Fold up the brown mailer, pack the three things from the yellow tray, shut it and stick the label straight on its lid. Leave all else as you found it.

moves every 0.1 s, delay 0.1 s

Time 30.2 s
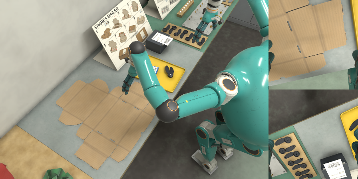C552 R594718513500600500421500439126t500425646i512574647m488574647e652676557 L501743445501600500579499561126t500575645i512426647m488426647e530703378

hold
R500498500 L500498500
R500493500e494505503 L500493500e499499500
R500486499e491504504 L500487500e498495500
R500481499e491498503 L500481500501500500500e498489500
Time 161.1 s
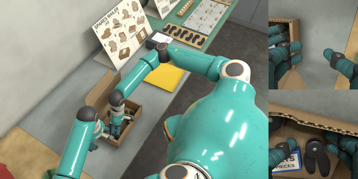C552 R477767393499600491478491403049t500462645i512527646m488529647e530695450 L461735361505600508450509414034t500526645i512475646m488475647e451687282

R500453500t500508500
R504449505500501500500t500509500e503469509
R510453515500503500500e511470516
R519464527500506499500e522477525
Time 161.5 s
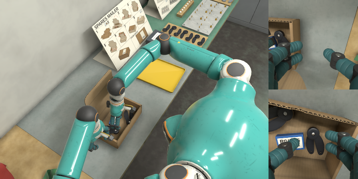C552 R479748395498600491477491403041t500469646i512527646m488528647e531685453 L461735361505600508450509414034t500526645i512475646m488475647e451687282

R526476537500508499500e533484531
R530485543499510500500e540489534
R531486544499510500500
R532487544500510500500
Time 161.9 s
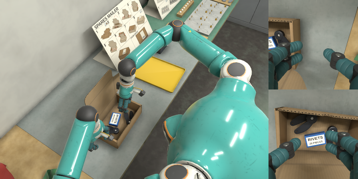C552 R490737411496599491465490407040t500471646i512527646m488528647e544676465 L461735361505600508450509414034t500526645i512475646m488475647e451687282

R531485544500510500500
R528488540500508499500
R521491530500506499500
R513495519500504500500
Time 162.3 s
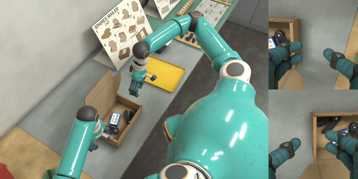C552 R503732429495599491453490412040t500471646i512527646m488528647e564672476 L461735361505600508450509414034t500526645i512475646m488475647e451687282

R505498508500502500500
hold
hold
R500500500
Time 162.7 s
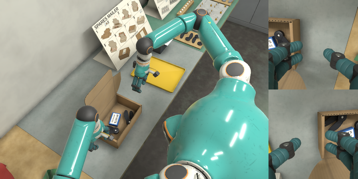C552 R505731432495599491451490414040t500471646i512527646m488528647e570671478 L461735361505600508451509414034t500526645i512475646m488475647e451687282

R498501497500500499500 L500501501
R489507482496500497500e480504494 L499505507498500502500
R478514465491501495500e464512487 L497511513495500503500
R472518456489501493500e456519482 L496513516493500504500
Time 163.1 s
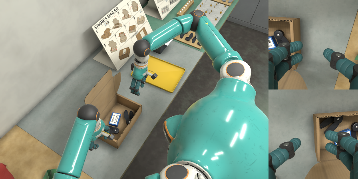C552 R502733427498599487450488414040t500471646i512527646m488528647e566672477 L461737362503600506450506413034t500526645i512475646m488475647e451687284

R472519455489501493500e457521479 L496513517493500504500
R474520456490500494500 L497514516493500504500
R476523459491500495500 L497513515494500504500
R485535470493501496500 L498514514495500503500
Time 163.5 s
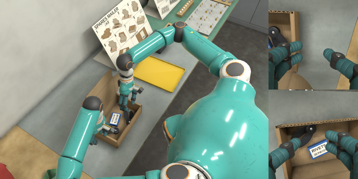C552 R490741407508596472448480417040t500471646i512527646m488528647e548681468 L459742369497600495450494413034t500526645i512475646m488475647e449690297

R494545484496501498500 L500515512496500502500
R500541494 L502513509
R502531498 L502510506
R502521500 L501509502
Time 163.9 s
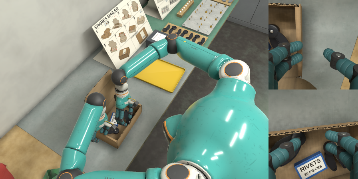C552 R488758401511594467446477419040t500471646i512527646m488528647e542693462 L459748374495599490451489414034t500526645i512475646m488475647e450693306

R501514500e501504500 L501509500
R500509501 L500507500
R500506500 L500506500
R500504500
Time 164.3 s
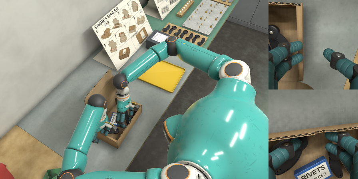C552 R488763401510594467446477419039t500471646i512527646m488528647e542696462 L459751374495599491450489414033t500526645i512476646m488476646e450695306

Ri500501500
hold
Li500498501
R499503500t500498501 Lm500497501
R497503500
R496503501 Li500497502m500497502
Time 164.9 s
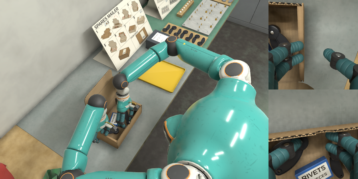C552 R488763401510594468446478419039t500472645i512528646m488528647e542696462 L459751374495600491450490414032t500526645i512476646m488477646e450695306

R494502502 Lm500496502
R494502503t500497501
R494502503 Li500497502
R495502502 Lm500496502
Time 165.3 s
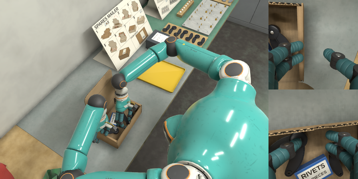C552 R487763401511594467446478419038t500472645i512528646m488528647e541696461 L459751374495600492451490414032t500526645i512476646m488476646e450695306

R497498501t500496501 Li500497502
R498490501 L499504498i500496502m500495502
R499471501 L499495498
R501453501t500501500 L499485497m500495501
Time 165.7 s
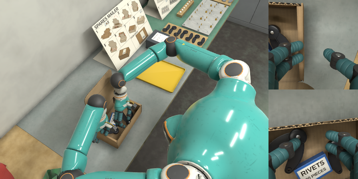C552 R485762402510594467446477419041t500469646i512528646m488528647e541695461 L459751374495600491451490414032t500526645i512476647m488476647e450695306

R506448508502500502500e508468511 L500477496501500500500i500499500m500499500
R513454517504499503500e515467515 L503475494503500499500i500502499m500502499
R521466530507499504500 L505477492505500497500i500502498
R526476539510499505500 L506478491507500496500i500502499m500503499
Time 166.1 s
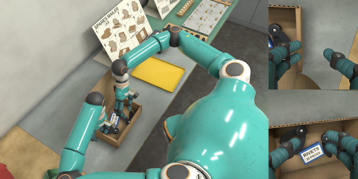C552 R488742405507595470447478418041t500470646i512528646m488528647e544683466 L459742372496600493450492414035t500526645i512473648m488473648e449691303

R528481543511499506500 L507479490508500495500
R527482542511499507500 L507480490507500495500
R523486534509499505500 L506484492506500496500
R516490525506499503500 L504488494504500497500e501492485
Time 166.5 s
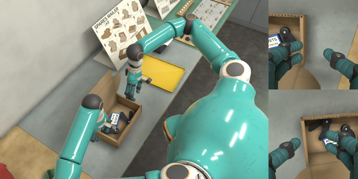C552 R499732423498599485450486415041t500470646i512528646m488528647e561674475 L463733369502600504450505413033t500526645i512475647m488475647e449687294

R508496513503500501500 L501495496502500498500
R502499505 L500499499
L500501500
hold
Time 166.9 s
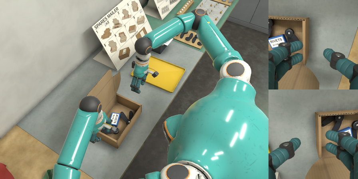C552 R504729430495599491451490414041t500470646i512528646m488528647e568671478 L464730367505600508451510414033t500526645i512475647m488475647e450685290

hold
hold
L500500500
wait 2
R488511482500505495500t500498500i500503501m500503500
R476522464501511489500e445510478
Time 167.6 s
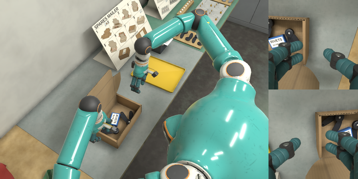C552 R504729430495599491451490414041t500470646i512528646m488528647e568671478 L464730367505600508451509414033t500526645i512475647m488475647e449685290

R471526456501513486500i500502500m500502500e436513469
R472526458501513487500e444515465
R479533465500511490500e458520468
R486541474500508493500e471525475
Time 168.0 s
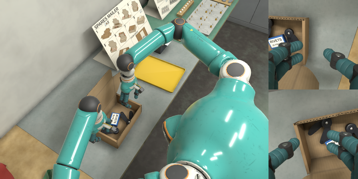C552 R493740414512599491435501424045t500468646i512530647m488530647e544677466 L463730367505600508451509414033t500526645i512475647m488475647e449685290

R495551485500504496500e485530485
R501552494e496530493
R502539499e501521497
R502526500
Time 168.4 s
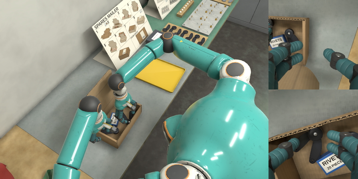C552 R490759406519598490430506429045t500468646i512530646m488530647e536688458 L464730367505600508450509414033t500526645i512475647m488475647e449685290

R500516500
R500510500
R500505500
hold
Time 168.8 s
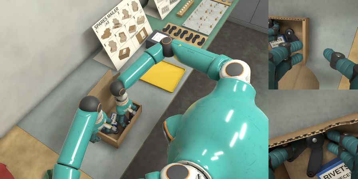C552 R490768406518598490430506429045t500468646i512530646m488530647e536693457 L464730367505600508451509414033t500526645i512475647m488475647e450685290

hold
Rt500506499i500495500m500495500
hold
Rt500506500i500495500
Rt500505500i500495500m500495500
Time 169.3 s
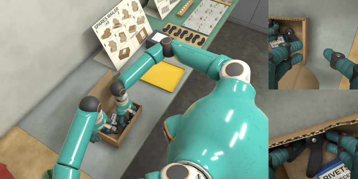C552 R490768406518598490430506428038t500472645i512527646m488528646e536693457 L464730367505600508451509414033t500526645i512475647m488475647e450685290

Rt500505500i500495500m500495500
Rt500505500i500495500m500495500
Rt500499500i500501500m500495500
Rt500499500m500495500
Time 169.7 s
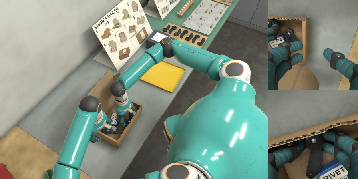C552 R490768406518598490430506428029t500477646i512523647m488523646e536693457 L464730367505600508450509414033t500526645i512475647m488475647e450685290

Rt500502499i500498499m500499500
R500501500t500508498i500495499m500498499
Rt500512496i500492498m500496498
Rt500513496i500491498m500493498
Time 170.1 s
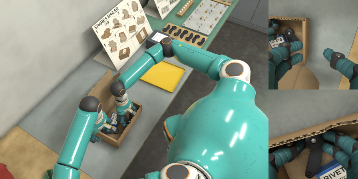C552 R490768406518598490430506428028t500477645i512523646m488521646e536693457 L464730367505600508450509414033t500526645i512475647m488475647e450685290

Rt500511497
Ri500490498
hold
hold
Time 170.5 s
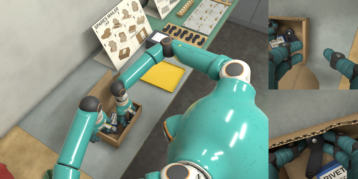C552 R490768406518598490430506428026t500479645i512523647m488521646e536693457 L464730367505600508450509414033t500526645i512475647m488475647e450685290

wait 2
R499500501
R497500502
R496500502
R495500502
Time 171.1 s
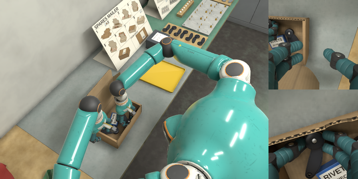C552 R489768407518598490430506428026t500479645i512523647m488521646e536693457 L464730367505600508451509414033t500526645i512475647m488475647e450685290

R495500503
R496500502
R497500501
hold
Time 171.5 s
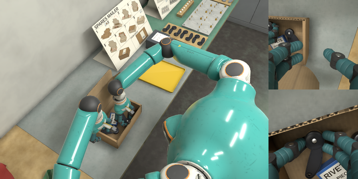C552 R488768408518598490430506428026t500479645i512523647m488521646e535693456 L464730367505600508450509414033t500526645i512475647m488475647e450685290

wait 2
Rt500505498i500495498m500497499
Rt500501500i500499500m500499500
Rt500499500i500502500m500502500
Rt500497500i500503500m500503500
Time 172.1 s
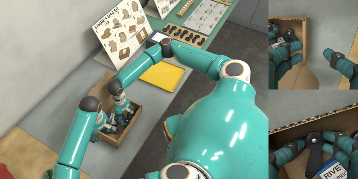C552 R487768408518598490430506428027t500478646i512523647m488521646e535693456 L464730367505600508450509414033t500526645i512475647m488475647e450685290

Rt500496500i500504500m500504500
Rt500492500i500506500m500507500
Rt500494500i500504500m500507500
Rm500507501
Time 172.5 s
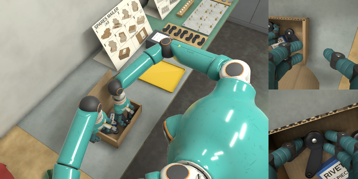C552 R487768408518598490430506428036t500473646i512527647m488525646e535693456 L464730367505600508450509414033t500526645i512475647m488475647e450685290

hold
R500501500m500505501
R500495500
R500485500
R500468500m500500499
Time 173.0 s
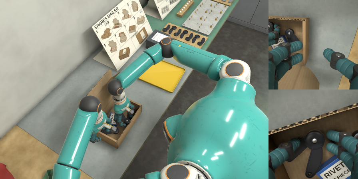C552 R487767408518598490430506429044t500470646i512530647m488531647e535693456 L464730367505600508451509414033t500526645i512475647m488475647e450685290

R501451499m500497500
R507444507500498502500m500497500e510466513
R516448520500493506500e526466525
R525456534499489511500e543471534
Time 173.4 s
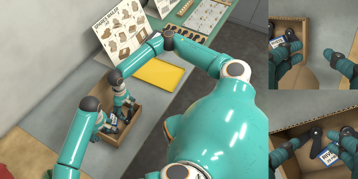C552 R488749409517598491431505428043t500470646i512530647m488530647e537682460 L464730367505600508450510414033t500526645i512475647m488475647e450685290

R531465543499487513500
R530473542500487513500
R523481532500489510500
R514489520500493506500
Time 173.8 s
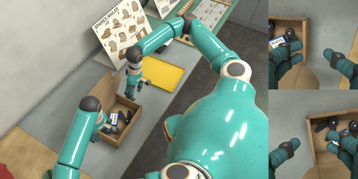C552 R500733425500600492445493417043t500470646i512530647m488530647e559672474 L464730367505600508450510414033t500526645i512475647m488475647e450685290

R506495508
hold
hold
R499500500
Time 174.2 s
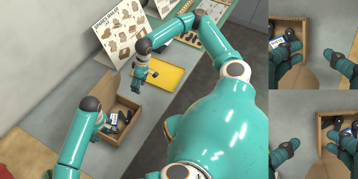C552 R504730430495599491451490413043t500470646i512530647m488530647e568671477 L464730367505600508451510414033t500526645i512475647m488475647e450685290

B496500498
B484501493
B468503486
B456504481
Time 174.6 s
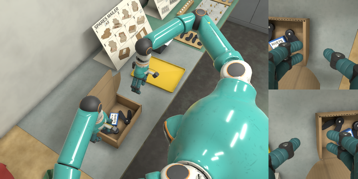C552 R505730430495599491450490414043t500470646i512530647m488530647e571671476 L465730367505600508450509414033t500526645i512475647m488475647e451685289

B453504480
B459504483
B473503489
hold
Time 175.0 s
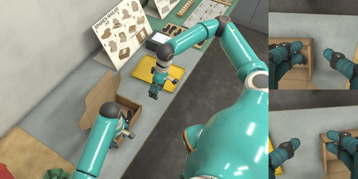C552 R527729420494599492446490417043t500470646i512530647m488530647e593670464 L483729360505600508445509417033t500526645i512475647m488475647e463685284

hold
hold
hold
hold
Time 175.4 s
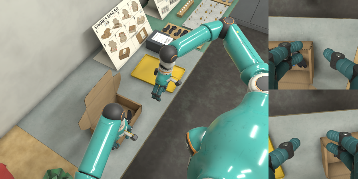C552 R528730420494600492445490417043t500470646i512530647m488530647e595671462 L483730360505600508445509417033t500526645i512475647m488475647e464685283

hold
hold
hold
hold
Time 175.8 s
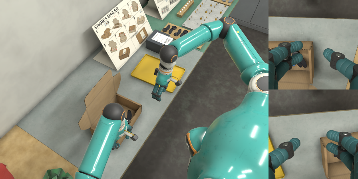C552 R528730420494600492445490417043t500470646i512530647m488530647e595670462 L484730360505600508445509417033t500526645i512475647m488475647e464685284

hold
R486492511500486503500t500502500i500499500m500499500 L493486509504513501500
R472484522501472506500t500507498i500494499m500494499 L485473519507526503500
R466480526501467508500t500504500i500496500m500496500 L481467524508531504500
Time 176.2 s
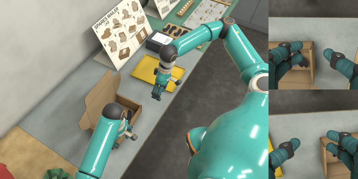C552 R526728421493599491452489413043t500470646i512530647m488529647e595671462 L483728361505599510439511422033t500526645i512475647m488475647e464685284

R467481526501467508500t500507499i500494499m500494499 L481469524508531504500
R467481526501467508500t500515496i500488497m500488497 L482468523509531503500
R467481526501467508500t500499500i500499500m500500501 L482468523509531503500
R467483525501466508500i500503501m500503501 L481469524509531504500
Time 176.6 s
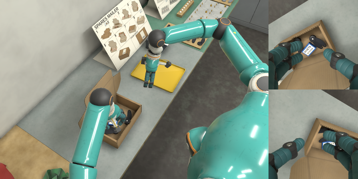C552 R511720432487598487499487401025t500480644i512522646m488521646e590671461 L475714371507598519410515459033t500526645i512475647m488475647e464680290

R466486524501466508500e476498490 L480470525509531504500
R467491522502466508500 L476475531509531504500
R468495519502467509500 L472481536509529504500
R470500516501470508500m500501500 L471488539507526503500
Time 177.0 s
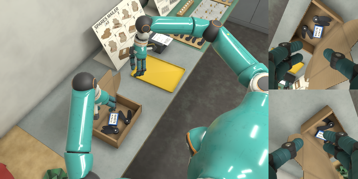C552 R497714442484597481549491413032t500475645i512524646m488524647e579671456 L466701383514595527401513505033t500526645i512475647m488475647e465676300

R472501515501472507500 L471492538506523503500
R475500513502475506500 L475496534506519503500
R479500511502480506500 L479497528505515503500
R487500507501486504500 L485498519503510502500
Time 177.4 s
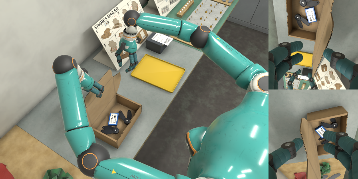C552 R485714449484595475580497441033t500474645i512524646m488525647e566672448 L454696399521593530409508540033t500526645i512475647m488475647e470672319

R495500503 L493499509502505502500
hold
hold
hold
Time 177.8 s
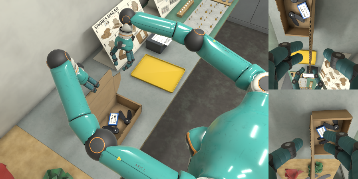C552 R482714450484595473587501451033t500474645i512524646m488525647e561672444 L451695404522593531413504549033t500526645i512475647m488475647e474668326

hold
L501509499t500496500i500505500m500505500
L502518498
L501523498t500496500i500506500m500505500
